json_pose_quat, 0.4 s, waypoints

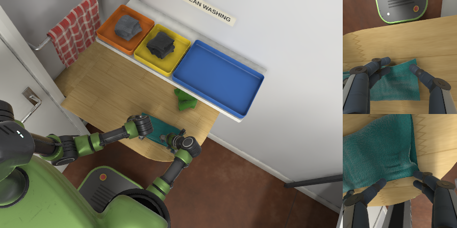R 448 -170 31, 0 13 -99, -12 -98 -13, 57, tips 0 -38 145, 12 36 147, -12 36 146. L 424 6 29, 0 -10 -99, 21 97 -10, 39, tips 0 29 145, 12 -28 146, -12 -28 146. Base. Camera 118 -215 1284, 37 9 -93, 50 -86 11
{"right": {"position": [0.448, -0.170, 0.031], "rotation": [0.067, -0.996, 0.062, 0.004], "gripper": 0.057, "thumb": [0.000, -0.038, 0.145], "index": [0.012, 0.036, 0.147], "middle": [-0.012, 0.036, 0.146]}, "left": {"position": [0.424, 0.006, 0.029], "rotation": [0.005, 0.108, 0.993, -0.051], "gripper": 0.039, "thumb": [0.000, 0.029, 0.145], "index": [0.012, -0.028, 0.146], "middle": [-0.012, -0.028, 0.146]}, "base": [0.000, 0.000, 0.000]}

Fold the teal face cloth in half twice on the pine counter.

{"right": {"position": [0.464, -0.146, 0.072], "rotation": [0.007, -0.999, 0.022, -0.032], "gripper": 0.061, "thumb": [0.000, -0.039, 0.145], "index": [0.012, 0.038, 0.146], "middle": [-0.012, 0.038, 0.146]}, "left": {"position": [0.436, 0.077, 0.076], "rotation": [0.012, 0.329, 0.944, -0.033], "gripper": 0.040}}
